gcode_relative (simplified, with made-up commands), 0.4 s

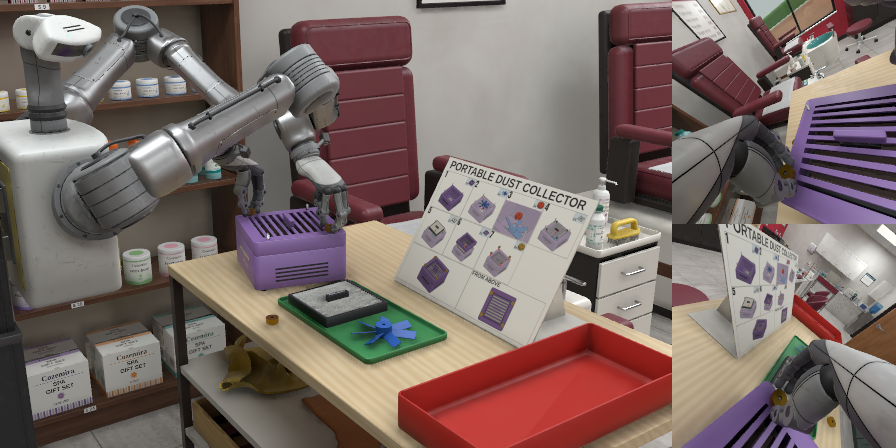R 616 -30 137, 0 1 -100, 11 -99 -1, 24, tips 15 30 135, 25 69 135, 6 71 135, -11 47 60. L 528 182 133, 0 -2 -100, -89 -46 1, 17, tips 16 -33 134, 26 -65 135, 7 -68 135, -11 -45 61. Base. Camera -276 -1427 669, 52 80 -31, 84 -55 -1

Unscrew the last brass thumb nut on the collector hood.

T1 G91 G1 X0.7 Y-0.9 Z-0.8 A-0.3 B-0.1 C-47.7 S28.0
T1 M100 (thumb) -0.1 -1.4 0.1
T1 M100 (index) 0.0 1.0 0.0
T1 M100 (ring) 0.8 -1.4 3.3
T2 G91 G1 X0.1 Y0.3 Z0.8 A0.1 B-0.1 C47.8 S2.2
T2 M100 (thumb) 0.0 0.0 -0.2
T2 M100 (ring) 0.0 -2.1 -0.7
